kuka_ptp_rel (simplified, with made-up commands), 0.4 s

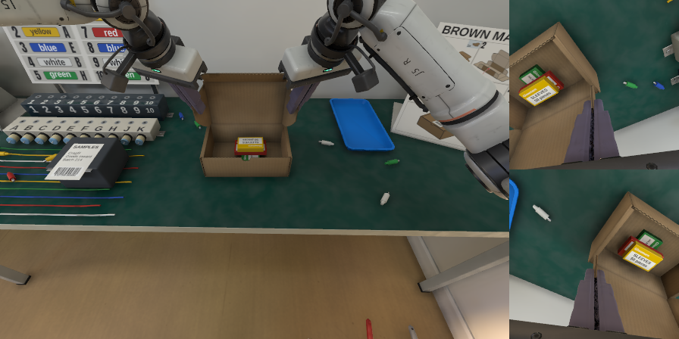R joints 74 26 -52 93 -123 100 32, 592 -119 955, 44 12 -89, -33 94 -4, 2. L joints 116 30 -111 89 -84 60 33, 604 107 953, 42 -17 -89, 43 90 4, 2. Torso joints 274. Base. Head -3 49. Camera 148 -4 1241, 66 -3 -75, -5 -100 0

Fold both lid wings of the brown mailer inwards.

R: PTP_REL {A1 5.91, A2 -3.37, A3 -9.59, A4 -1.02, A5 -1.73, A6 1.90, A7 25.97}
R: GRIP(0.1)
L: PTP_REL {A1 2.72, A2 -7.12, A3 -3.06, A4 0.77, A5 -4.70, A6 3.36, A7 29.25}
L: GRIP(0.0)
